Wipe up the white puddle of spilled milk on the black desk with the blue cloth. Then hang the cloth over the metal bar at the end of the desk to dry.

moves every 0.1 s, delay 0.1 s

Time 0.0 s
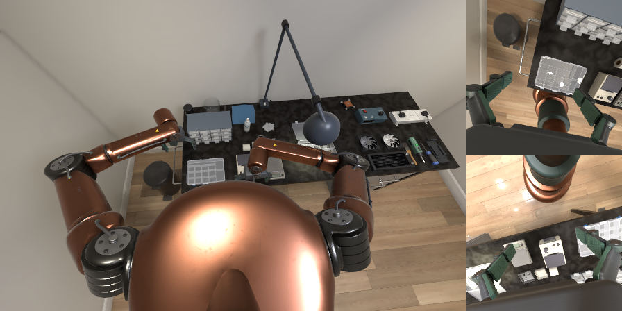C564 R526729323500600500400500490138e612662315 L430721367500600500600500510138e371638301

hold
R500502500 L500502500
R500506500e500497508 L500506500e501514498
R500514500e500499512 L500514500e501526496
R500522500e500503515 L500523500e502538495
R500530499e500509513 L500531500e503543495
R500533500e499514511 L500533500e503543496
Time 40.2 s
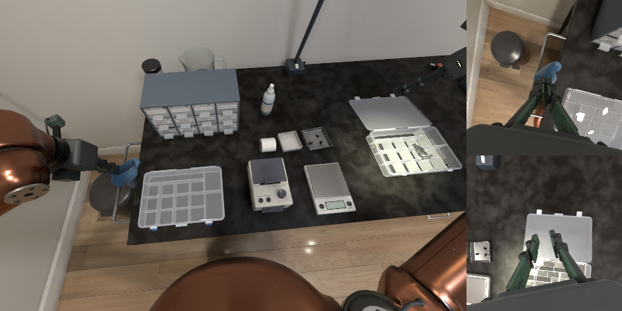C564 R642609364486594531591500541028e640587267 L408626300499598521599499510003e355575214

L466514495
L469518496
L471521496
L476523497
L480524497
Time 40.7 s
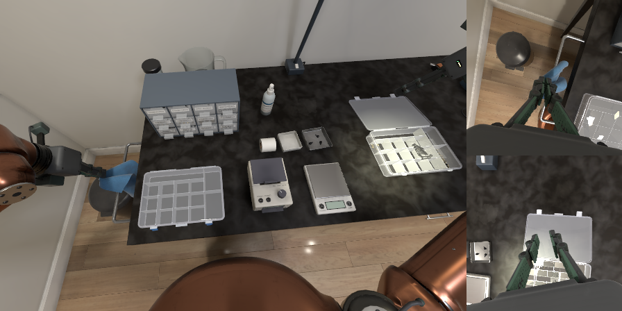C564 R642609364487594531591500541028e640587267 L395632298499598520599499510003e354576205

L484526498
L488527498
L492528499
L496528499
L500526499
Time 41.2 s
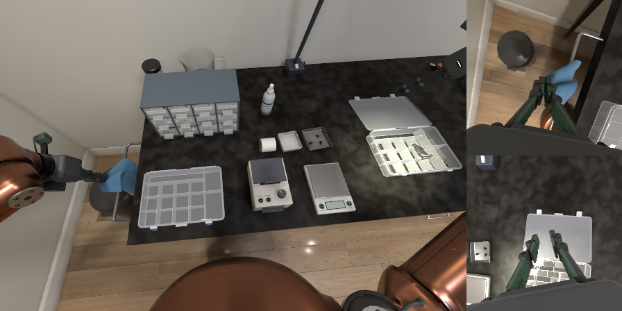C564 R642609364487594531591500541028e640587267 L390642298498598520599500510003e354576202

L503524499
L507522500
L509520501
L512520501
L512518501
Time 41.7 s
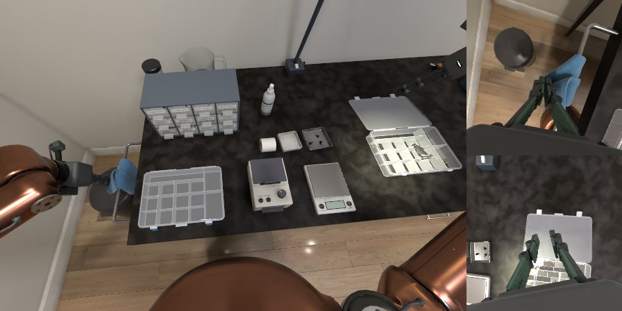C564 R642609364487594531591500541028e640587267 L392651298498598521599500510003e354577204

L510513500
hold
hold
hold
hold
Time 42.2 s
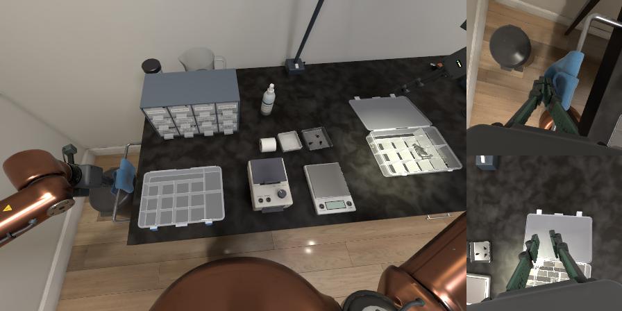C564 R642609364487594531591500541028e640587267 L395655298498598521599500510003e354578206

L500500500
hold
L500500500
hold
hold
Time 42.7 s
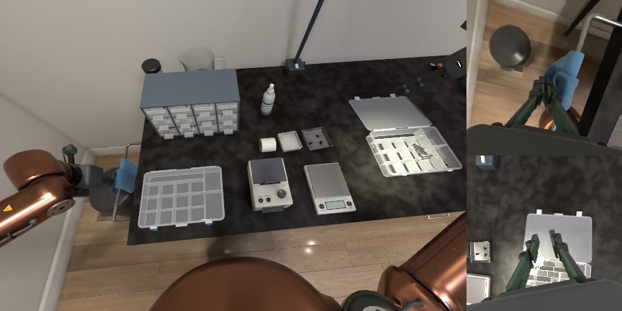C564 R642609364487594531591500541028e640587267 L395655298498598521599500510003e354578206

L500500500
hold
hold
hold
hold
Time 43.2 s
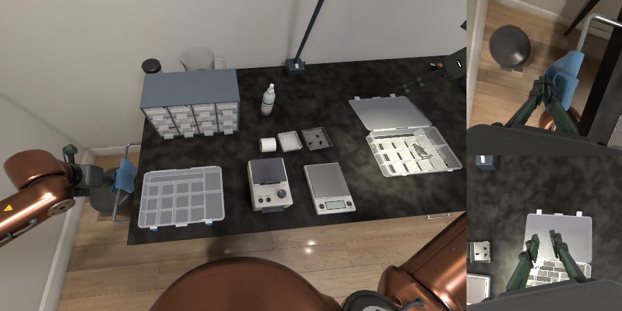C564 R642609364487594531591500541028e640587267 L395656298498598521599500510003e354578206

hold
hold
hold
hold
L499500500500500500521
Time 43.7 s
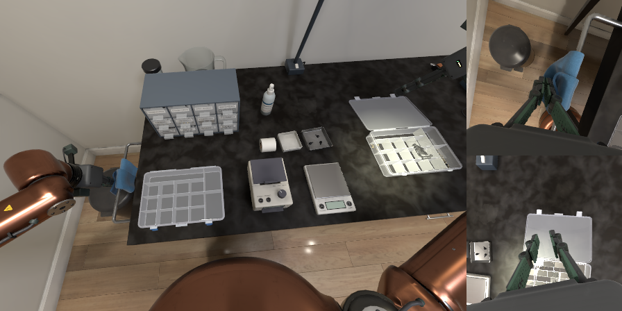C564 R642609364487594531591500541028e640587267 L395656298498598521599500510003e354578206

L498500500
hold
L498500499
hold
hold
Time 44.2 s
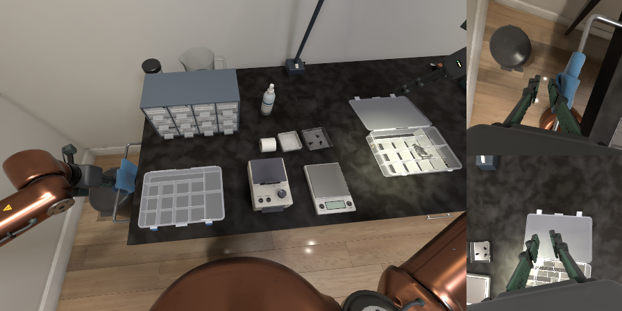C564 R642609364487594531591500541028e640587267 L394656298498598521599500510023e354578206

hold
hold
hold
hold
hold
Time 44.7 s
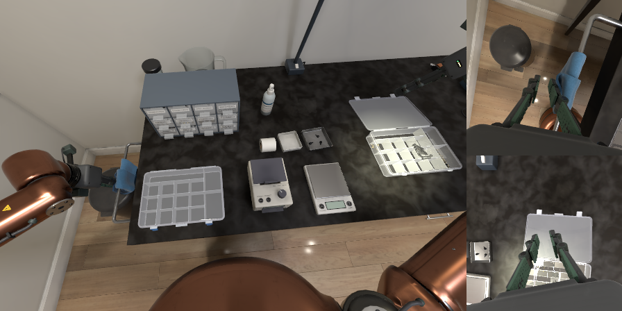C564 R642609364487594531591500541028e640587267 L394656298498598521599500510023e354578206

hold
hold
hold
hold
hold
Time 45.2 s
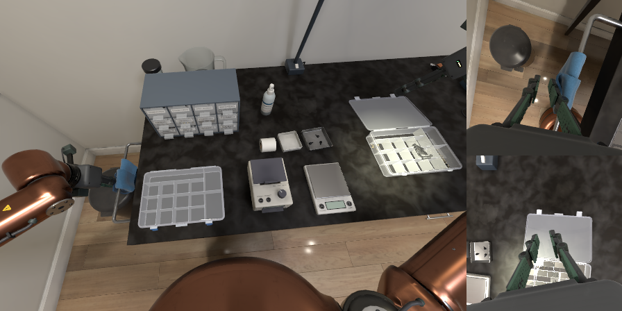C564 R642609364487594531591500541028e640587267 L394656298498598521599500510023e354578206

hold
hold
hold
hold
hold
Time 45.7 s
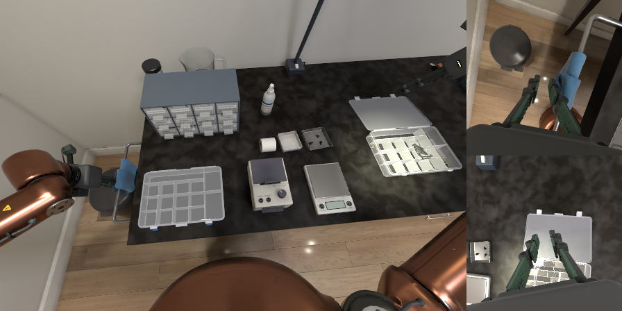C564 R642609364487594531591500541028e640587267 L394656298498598521599500510023e354578206

hold
hold
hold
hold
L491500499
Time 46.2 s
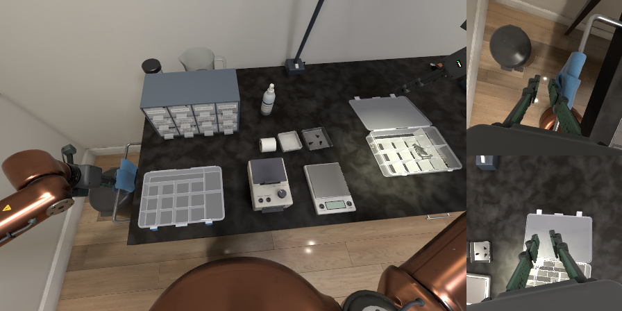C564 R642609364487594531591500541028e640587267 L394656298498598521599500510023e354578206

L481499498
L472494497
L469487496
L474476497
L480464498
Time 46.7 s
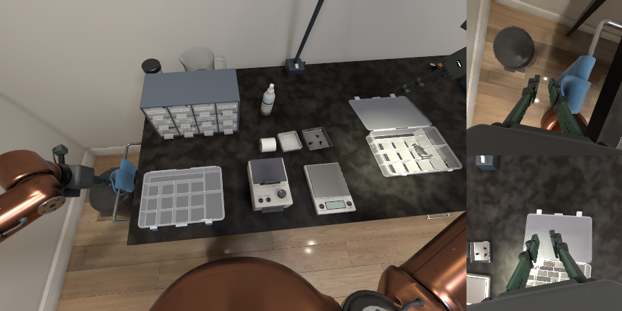C564 R642609364487594531591500541028e640587267 L386654297498598521599499510024e354576200

L488452499
L494443499
L498438499
L501437499
L501444499
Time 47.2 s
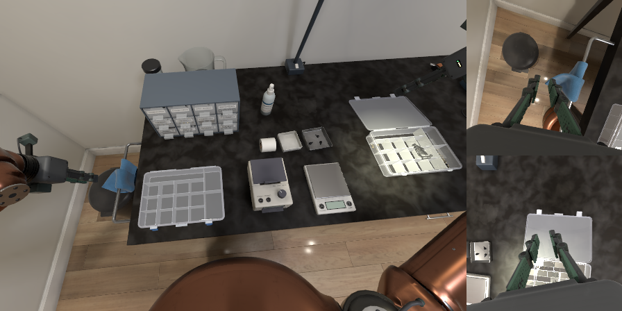C564 R642609364487594531591500541028e640587267 L382635297498598521599500510024e355575198

L502453500
L501469500
hold
hold
hold
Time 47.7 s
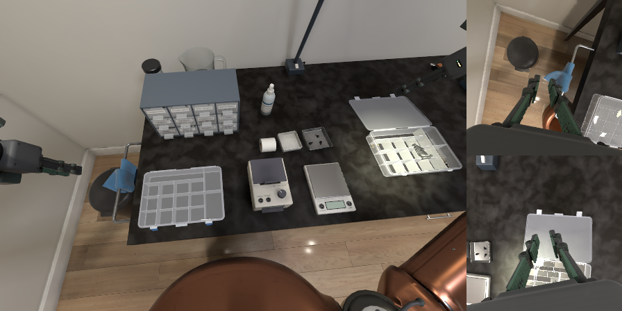C564 R642609364487594531591500541028e640587267 L383621297498598521599500510024e355575201

hold
hold
hold
hold
hold
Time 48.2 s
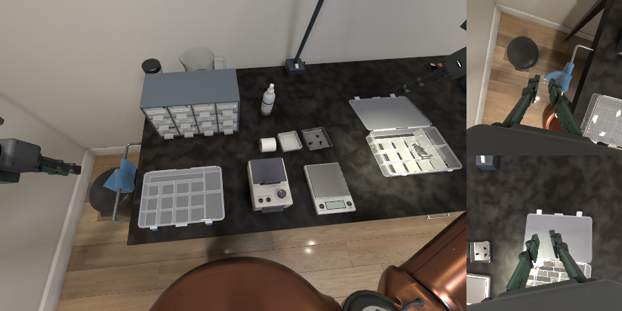C564 R642609364487594531591500541028e640587267 L383621297498598521599500510024e355575201

hold
hold
hold
hold
hold
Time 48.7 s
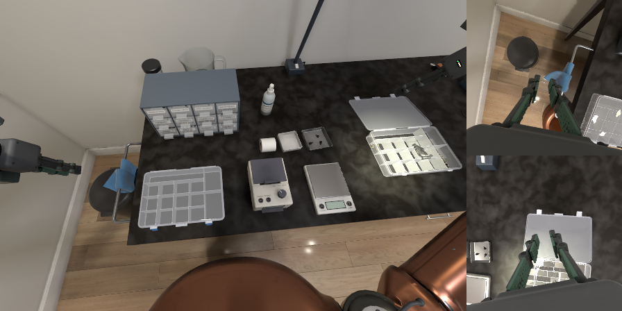C564 R642609364487594531591500541028e640587267 L383621297498598521599500510024e355575201

hold
hold
hold
hold
hold
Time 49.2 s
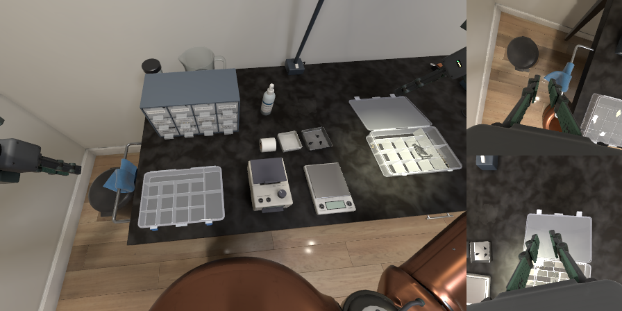C564 R642609364487594531591500541028e640587267 L383621297498598521599500510024e355575201

hold
hold
hold
hold
hold
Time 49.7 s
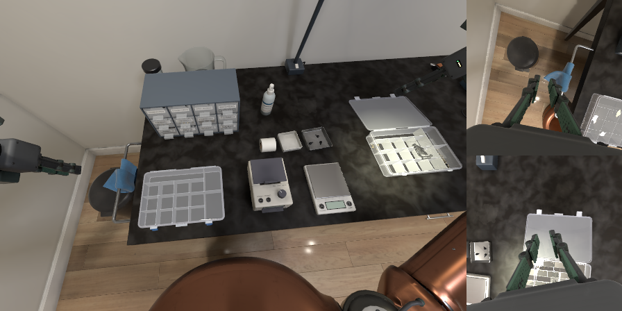C564 R642609364487594531591500541028e640587267 L383621297498598521599500510024e355575201

hold
hold
hold
hold
hold
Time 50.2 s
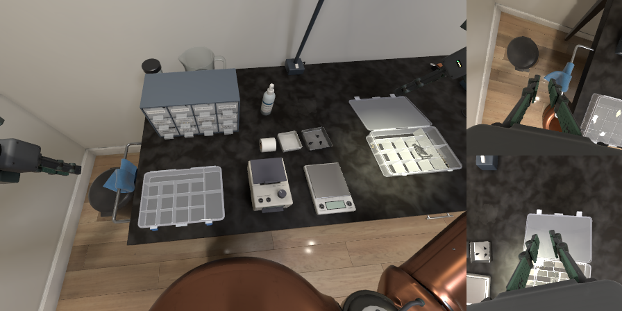C564 R642609364487594531591500541028e640587267 L383621297498598521599500510024e355575201

done
